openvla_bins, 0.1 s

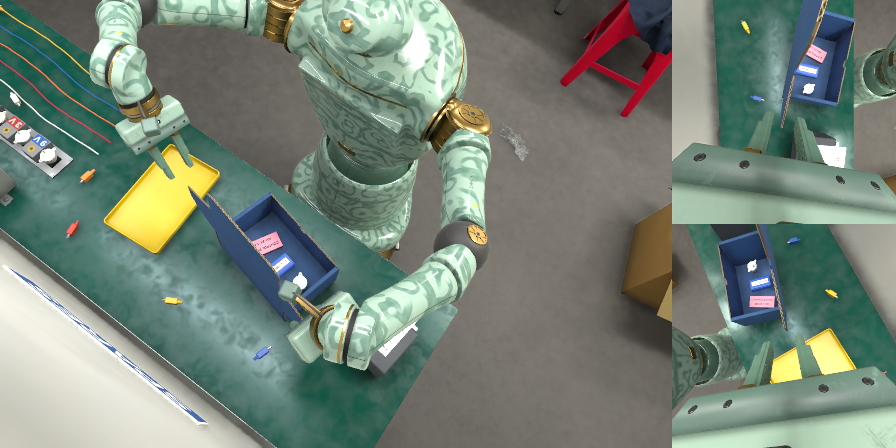R -300 -109 945, 24 69 68, -75 58 -32, 31. L -51 162 846, -34 8 94, 75 -57 33, 30. Base. Camera 1078, 9 -38 -92

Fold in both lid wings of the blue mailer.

129 132 132 127 126 126 72 129 129 133 127 126 127 70 128 128 128
